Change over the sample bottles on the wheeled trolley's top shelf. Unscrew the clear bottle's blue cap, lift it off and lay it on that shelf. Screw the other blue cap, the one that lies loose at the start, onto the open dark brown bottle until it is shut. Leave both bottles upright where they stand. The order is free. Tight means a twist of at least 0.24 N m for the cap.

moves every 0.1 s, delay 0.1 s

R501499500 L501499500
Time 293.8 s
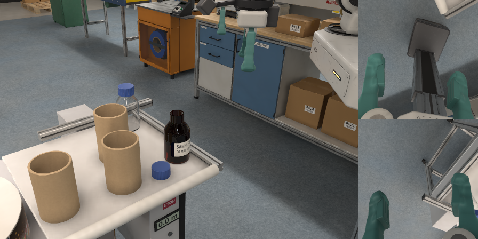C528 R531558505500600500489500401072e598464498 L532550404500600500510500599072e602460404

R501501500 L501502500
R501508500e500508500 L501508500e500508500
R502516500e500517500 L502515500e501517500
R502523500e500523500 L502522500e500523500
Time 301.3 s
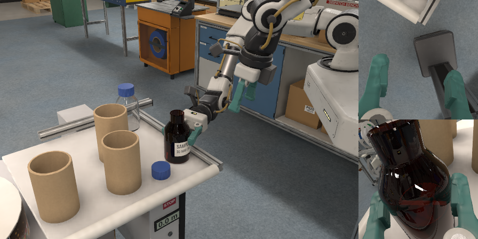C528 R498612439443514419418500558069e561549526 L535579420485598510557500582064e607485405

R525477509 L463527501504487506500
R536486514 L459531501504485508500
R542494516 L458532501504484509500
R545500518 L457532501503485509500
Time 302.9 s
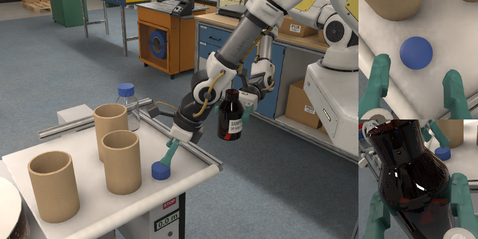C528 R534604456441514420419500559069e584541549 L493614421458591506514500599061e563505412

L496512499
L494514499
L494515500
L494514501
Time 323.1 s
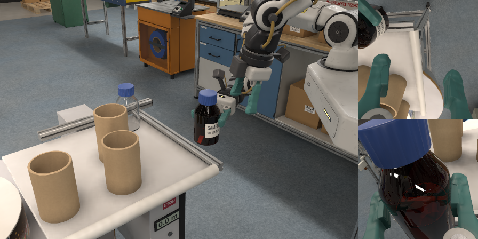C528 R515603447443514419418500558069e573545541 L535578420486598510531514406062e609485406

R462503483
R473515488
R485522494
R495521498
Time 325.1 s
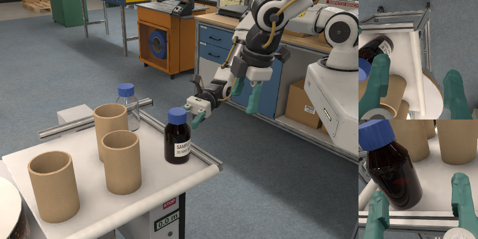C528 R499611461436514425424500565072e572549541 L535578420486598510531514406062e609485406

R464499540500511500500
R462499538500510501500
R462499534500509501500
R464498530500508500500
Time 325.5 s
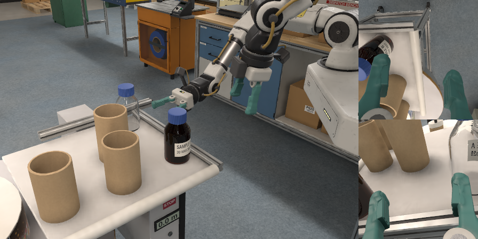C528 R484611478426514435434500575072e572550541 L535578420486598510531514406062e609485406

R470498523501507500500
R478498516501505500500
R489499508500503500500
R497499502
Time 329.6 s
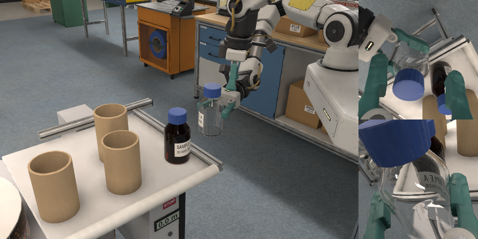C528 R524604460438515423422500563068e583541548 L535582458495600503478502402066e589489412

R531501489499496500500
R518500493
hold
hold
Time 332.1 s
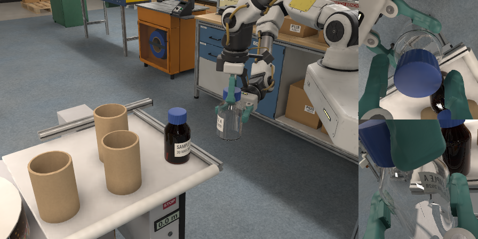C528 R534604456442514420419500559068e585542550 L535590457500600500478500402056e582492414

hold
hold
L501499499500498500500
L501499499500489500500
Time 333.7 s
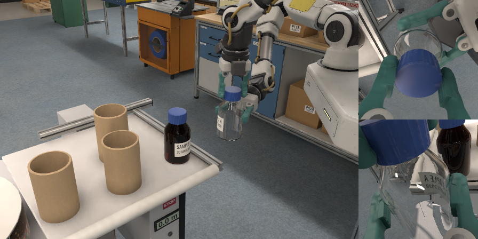C528 R534604456441513420420500559068e585543550 L535590457500600500598500521044e586491418

L501499499500444501500
L500499499500444501500
L500499499500445501500
L500499499500444501500
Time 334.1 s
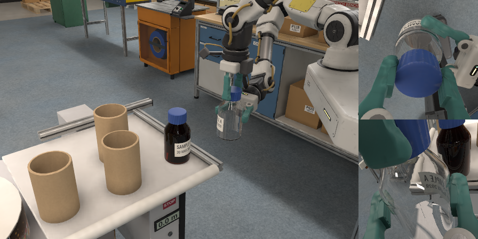C528 R534604456441513420420500559068e585543550 L535590457501600500554500584044e587491420

L501499499500444501500
L501499499500444501500
L501499499500445501500
L501499499500445501500
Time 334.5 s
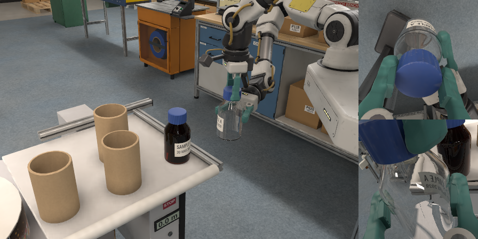C528 R534604456441513420420500559068e585543550 L535589457500600500477500597044e588491422

L500499499500445501500
L500499499500444501500
R501499499501500500500 L501499499500444500500
L501499499500445500500
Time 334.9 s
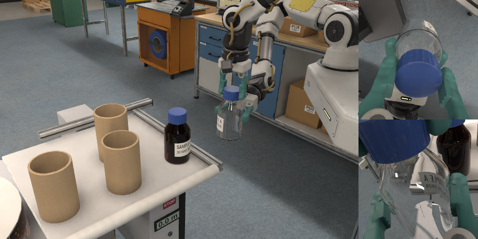C528 R534604456441513420420500559068e585543550 L535589457500600500420500559044e590491423

L501499499500448500514
L501499499499467501500
hold
L501499499500498500500
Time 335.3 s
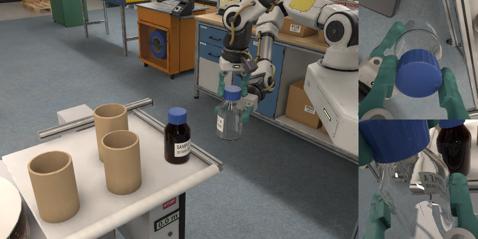C528 R534605456441514420420500559068e585542550 L535589457500600500400500495050e591491425

hold
L501499499500500500500
hold
hold
L502499499500522500500
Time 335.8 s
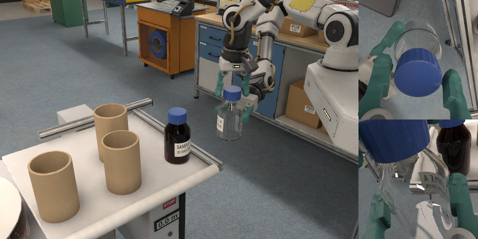C528 R534605456441514420420500559068e585542550 L535589457500600500400500494058e591491425

L501499498500543500500
L501499498500553500500
L501499499500553500500
L501499499500553500500
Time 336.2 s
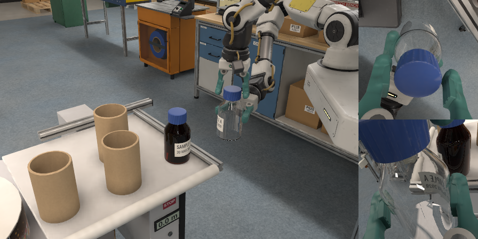C528 R534605456441514420420500559068e585542550 L535589457500600500409500541058e590491424

L501499499500554500500
L501500499500553500500
L501500499500554500500
L501499499500553500500
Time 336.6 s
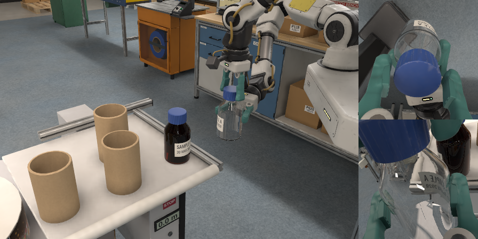C528 R534605456441514420420500559068e585542550 L535589457500600500463500593058e589491422

L501499498500553500500
L502499498500554500500
L502499499500553500500
L501499499500553500500
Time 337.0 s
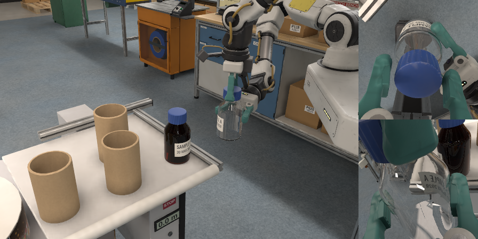C528 R534605456441514420420500559068e585542550 L535589457500600500538500593058e588491420

L501500499500553500500e498501500
L501500499500554500500
L501499499500553500500
L501499499500553500500
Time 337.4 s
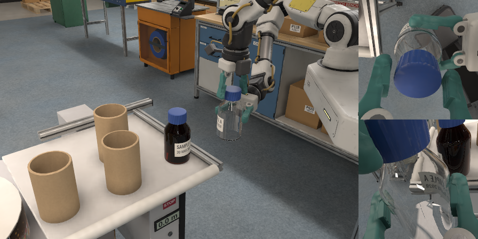C528 R534605456441514420420500559068e585542550 L535589457500600500592500540058e587491419

L501499499500553500500
L501499499500553501500
L501499499500554501500
L501499499500554500500
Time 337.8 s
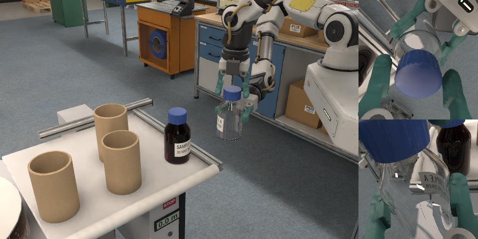C528 R534605456441514420420500559068e585542550 L535589457500600500594500466058e585491417

L501499499500553500500
L501499499500553500500
L501499499500553500500
L501499499500553500500
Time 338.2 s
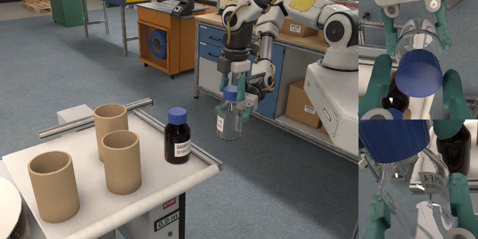C528 R534605456441514420420500559068e585542550 L535589457500600500544500410058e584492415

L501499498500551500500
L501499498500532500500
hold
L501500499500502501500
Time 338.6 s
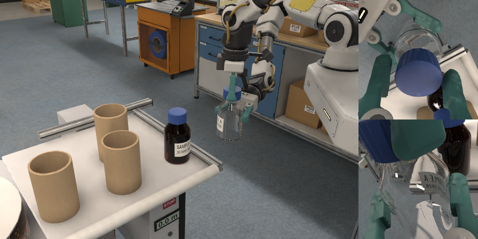C528 R534605456441514420420500559068e585542550 L535589457500600500480500402058e583492413

L501500499500500501477
hold
L502499499
hold
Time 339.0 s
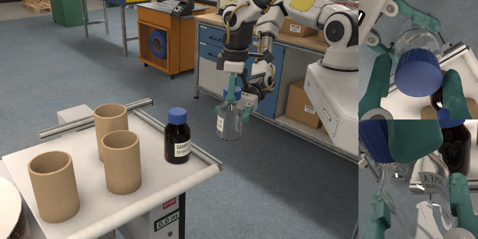C528 R534605456441514420420500559068e585542550 L535589457500600500478499402058e583492413

hold
hold
L501499499500497500500
L501499499501479500500
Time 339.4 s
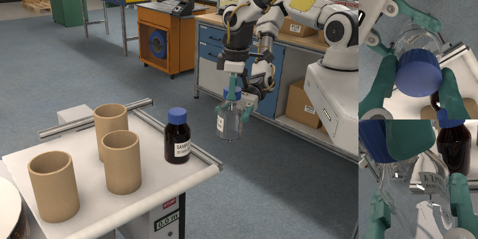C528 R534605456441514420420500559068e585542550 L535589457499600500478499402045e583492413

L501499499501460500500
L501499500500450500500
L501499500500448500500
L501499500501448500500
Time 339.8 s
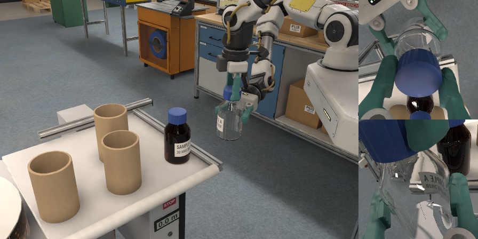C528 R534605456441514420419500559068e585542550 L535589457500600500524500403045e584492415

L501499499501447500500
L501498499501448501500
L501498499500448501500
L501499500500448501500
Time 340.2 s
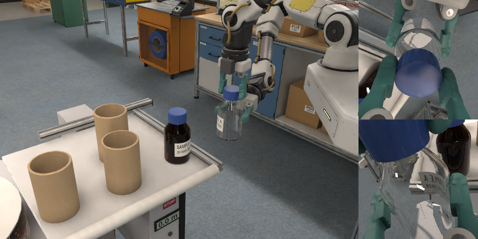C528 R534604456441514420420499559068e585542550 L535589457500600500584500446045e585491416

L501499500501447501500
L501499500501448501500
L501499499500448501500
L501499499500448501500
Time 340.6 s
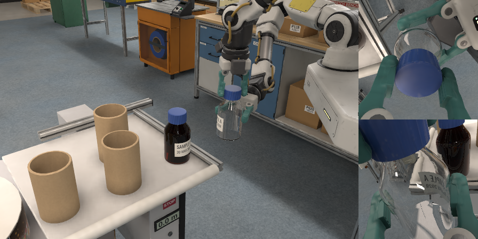C528 R534604457441513420420499559068e585542550 L535589457500600500600500509045e586491418

L500499499500448501500
L500499499500448501500
L500499499500452501500
L501498499500468501500
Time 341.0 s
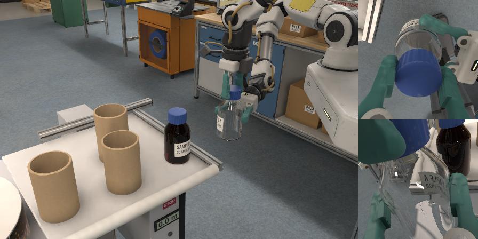C528 R534605456441514420420500559068e585542550 L535589457500600500560500580045e587491420

L501497499
L501498499501498500500
hold
L501499499500500500500
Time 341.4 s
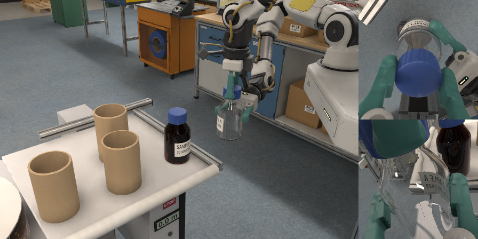C528 R534605456441514420420500559068e585542550 L535588457500600500535500594045e588491420

hold
hold
L501500499500500500517
L501500499501500501500
L500499499503500507500
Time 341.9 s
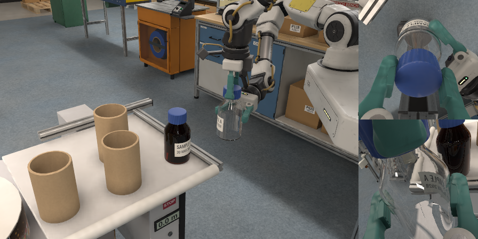C528 R534605456441514420420500559068e585542550 L535588457500600500535500594045e588491420

L500497499505500513500
L500496499506500517500
L501496499506500516500
L501497499504500511500
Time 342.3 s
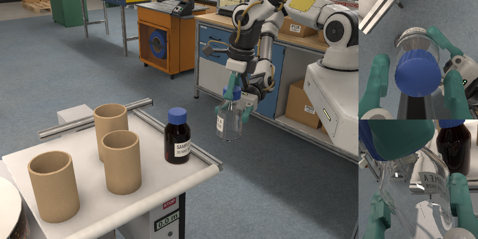C528 R534605456441514420419500559068e585542550 L535588457485599505535500594063e593489417

L501498499502500504500
hold
L501500499500500500473
hold
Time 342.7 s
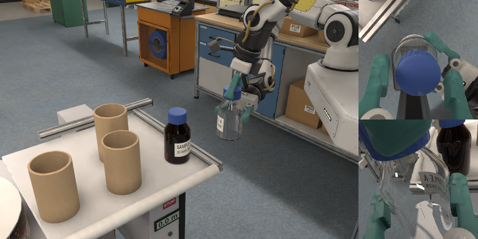C528 R534605456441514420420500559068e585542550 L535587457476597509535500594063e596488415

hold
hold
L501499499
hold
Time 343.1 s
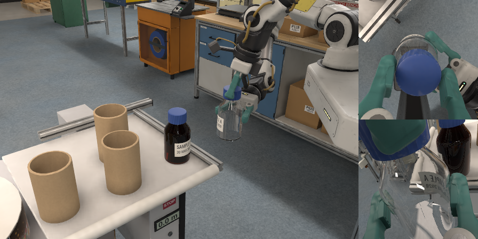C528 R534604456441514420420500559068e585542550 L535587457476597509535500594046e596488415

L500497499
L501487499
L500476499
L494471500
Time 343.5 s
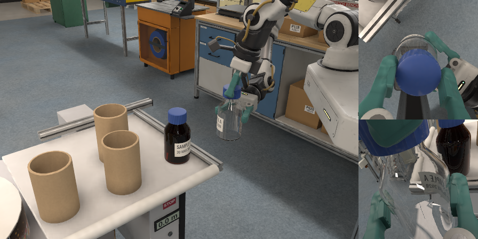C528 R534605456441514420420500559068e585542550 L534585457476597509535500594045e597487415

L486474501500499500500
L473494503500497500500
L463515505500495500500
L458527506500495500500
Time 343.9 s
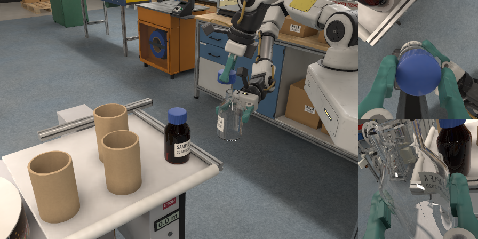C528 R535604456441514420420500559068e585542550 L528577458476597508533500594045e597487414

R501499500500499500500 L457530505501495501500
L458530504501495501500e464524523
R502498498 L459528503501495501500
L459528502500495501500
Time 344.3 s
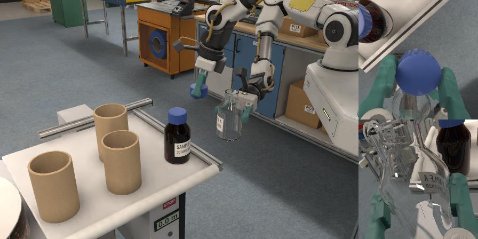C528 R534605457442514420419500559068e585542550 L510589460476597507526500596045e581495424

R500498500 L459529501500495502500
R492498509500501500500 L459531500500495502500
R483496519500503500500 L459532498501495501500
R473494529500504500500 L460533496501495501500
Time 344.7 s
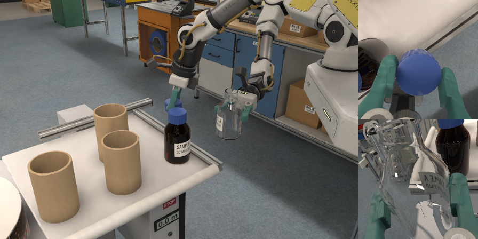C528 R533604458441514420419500559068e585541550 L493601461475597504520501598045e567509430

R465493535500505500500 L463534495501496501500
R460494536500505501500 L473535496500497501500
R457494534500506501500 L483536496500498501500
R454495528500506500500 L492529498
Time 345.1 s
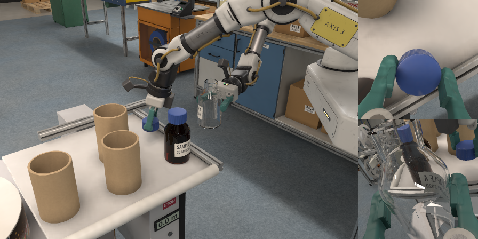C528 R519602472437514424423500564068e587536550 L478615459475597503514500599045e555527432

R450496522500506500500 L498521498
R447498514500506500500 L502511498
R445499508500506501500 L502504498
R445500503500507500500
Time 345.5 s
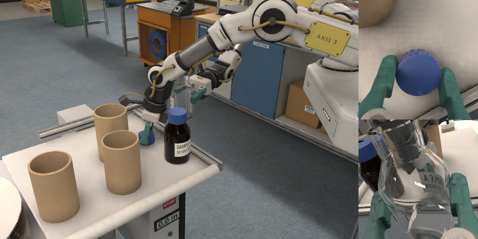C528 R498601481431514429428500569068e581538546 L476625459474597503513500599045e552534433

R445500500500508500500
R444500498500509500500
R446502496501509500500
R454511495501508500500
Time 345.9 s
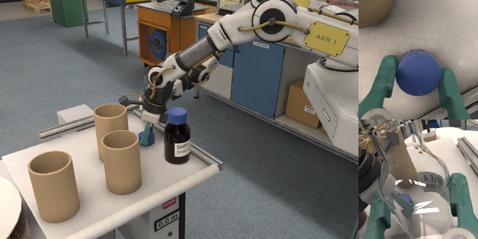C528 R474602482425514435435500576068e570545538 L475625459474597503513500599045e552534433

R466519496500506500500
R483523497500504500500
R495521498500502500510 L502499499500499500513
R501513499
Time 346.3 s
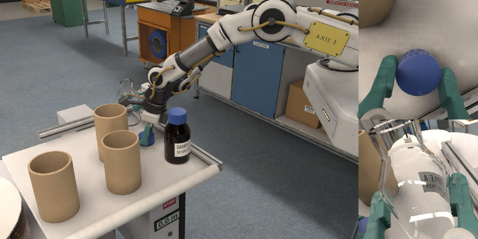C528 R459608481420514442441500581068e563555528 L475625459474597503513500599045e552534433

hold
hold
R502500498
hold
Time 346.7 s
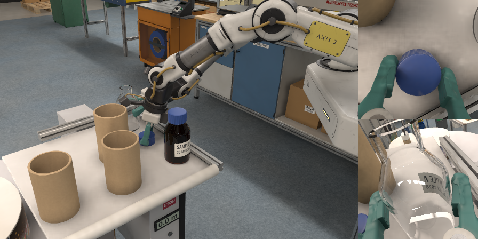C528 R459612481420514442442500581072e562558527 L476625459474597503512500599045e552534433

hold
hold
hold
hold
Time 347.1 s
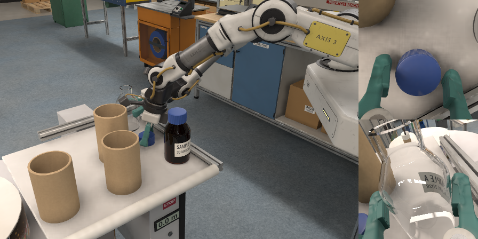C528 R459612481420514442442500581072e562558527 L476625459474597503512500599059e552534433

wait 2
R511498505 L504487499
R521496513 L508474499
R529492519 L513463499
R533489521 L516457500
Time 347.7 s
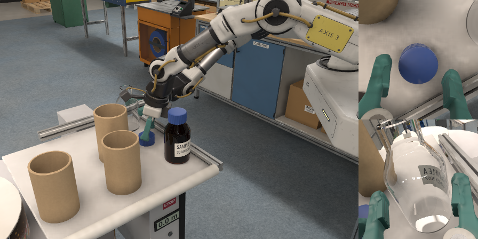C528 R464611485419514442442500581072e564556531 L477619459474597503512500599059e554530432

R533486521e520479522 L517454500
R532483521e521477520 L518454500
R531482520e523475518 L520455500
R530481519 L523456500
